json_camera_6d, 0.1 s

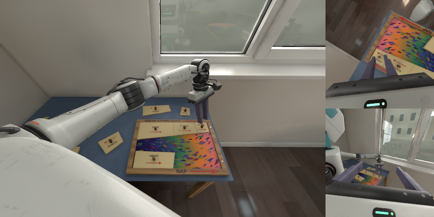R 435 108 -16, -47 -53 70, 88 -27 38, 128. L 205 54 580, 22 85 48, -79 44 -42, 32. Base. Head 26 46. Camera 533, 0 -70 -72
{"right": {"position": [0.435, 0.108, -0.016], "rotation": [0.009, -0.799, -0.601, 0.884, -0.274, 0.378], "gripper": 0.128}, "left": {"position": [0.205, 0.054, 0.580], "rotation": [0.569, 0.286, -0.771, -0.793, 0.439, -0.422], "gripper": 0.032}, "base": [0.000, 0.000, 0.000], "head": [0.455, 0.802]}

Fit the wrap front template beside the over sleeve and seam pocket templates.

{"right": {"position": [0.435, 0.108, -0.016], "rotation": [0.009, -0.799, -0.601, 0.885, -0.274, 0.377], "gripper": 0.128}, "left": {"position": [0.195, 0.046, 0.578], "rotation": [0.678, 0.215, -0.703, -0.688, 0.522, -0.503], "gripper": 0.032}, "base": [0.000, 0.000, 0.000], "head": [0.453, 0.799]}
